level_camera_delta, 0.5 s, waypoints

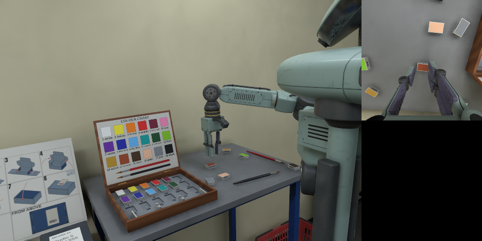R 118 345 1009, 0 100 -1, -83 -1 -55, 30. Base. Camera 422, -1 20 98, 100 6 0

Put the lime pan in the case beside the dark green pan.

R652517604501498500500
